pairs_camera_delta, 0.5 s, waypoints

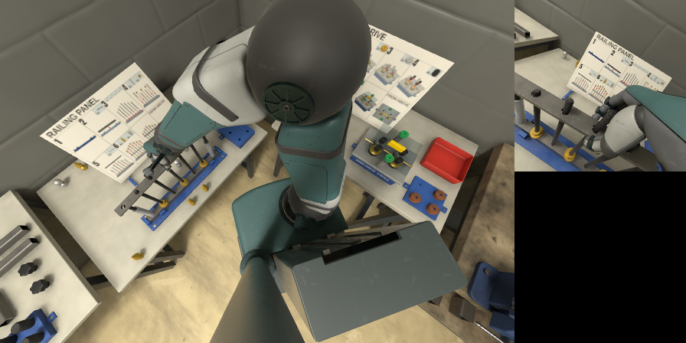R -312 -24 626, -10 54 83, -78 -56 27, 24, tips 16 26 124, 24 65 125, 7 65 125. Base. Camera 814, 0 -36 -93

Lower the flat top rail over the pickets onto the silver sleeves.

position x=+0 y=+2 z=+6 rotation rx=-0.2 ry=-0.1 rz=+0.4 grip=-14 thumb thumb_x=+3 thumb_y=+23 thumb_z=-7 index index_x=-3 index_y=-13 index_z=-3 middle middle_x=-1 middle_y=-8 middle_z=-4 | base forward=+0 left=+0 turn_left=+0.0
